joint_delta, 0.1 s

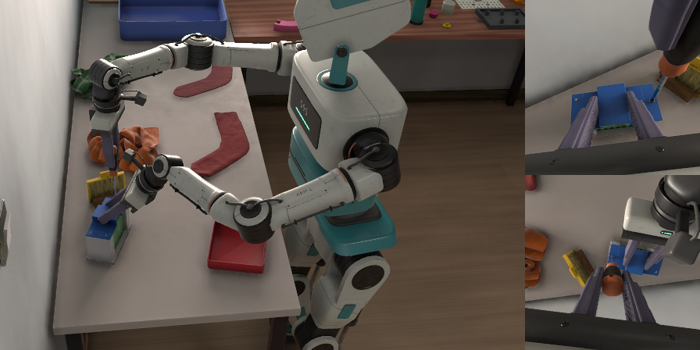R joints 95 13 -83 46 -93 99 -122, 615 -149 252, 0 0 -100, 42 91 0, 31. L joints 71 5 -86 69 -138 54 48, 645 -90 118, 60 -30 -74, -45 -89 0, 48. Torso joints 393. Base. Camera 732 1296 1403, -27 -72 -64, -95 30 7

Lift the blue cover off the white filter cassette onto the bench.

R498505497509503496244469 L500499500500500502501493 B500500500
